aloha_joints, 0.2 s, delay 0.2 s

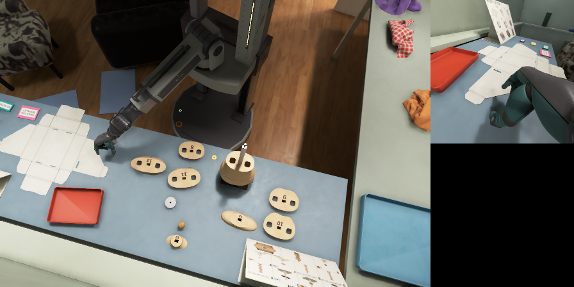R joints 17 72 59 -24 -29 76, 690 -211 800, 46 20 -86, 40 -92 1, 35, tips 15 11 122, 15 85 122, 6 36 87, -8 31 79, -18 32 71. Torso joints 627. Base. Camera 788 496 2178, -29 -18 -94, -51 86 0
[0.303, 1.264, 0.059, -0.417, -0.503, 1.323, 0.38, 0.015, 0.011, 0.122, 0.015, 0.085, 0.122, 0.006, 0.036, 0.087, -0.008, 0.031, 0.079, -0.018, 0.032, 0.071, 0.627, 0.000, 0.000, 0.000]

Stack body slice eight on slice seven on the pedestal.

[0.303, 1.264, 0.059, -0.417, -0.503, 1.323, 0.38, 0.015, 0.010, 0.122, 0.015, 0.085, 0.123, 0.006, 0.036, 0.087, -0.009, 0.031, 0.078, -0.018, 0.032, 0.071, 0.627, -0.064, 0.085, -0.001]
